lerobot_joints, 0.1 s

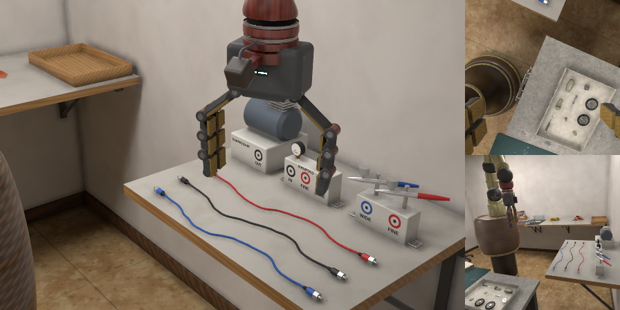R joints 67 8 31 100 0 40 -67, 229 -468 333, 0 0 -100, 0 -100 0, 132. Torso joints 404. Base. Camera -411 -713 686, 83 38 -42, 42 -91 0
{"j1.pos": 66.9, "j2.pos": 8.5, "j3.pos": 31.4, "j4.pos": 100.0, "j5.pos": 0.0, "j6.pos": 40.1, "j7.pos": -66.9, "grip.pos": 100, "t1.pos": 403.6, "forward.pos": 0.0, "left.pos": 0.0, "turn_left.pos": 0.0}

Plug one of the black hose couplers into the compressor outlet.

{"j1.pos": 66.8, "j2.pos": 8.8, "j3.pos": 31.4, "j4.pos": 99.8, "j5.pos": -0.1, "j6.pos": 40.1, "j7.pos": -66.8, "grip.pos": 100, "t1.pos": 403.6, "forward.pos": 4.1, "left.pos": -4.5, "turn_left.pos": 0.5}
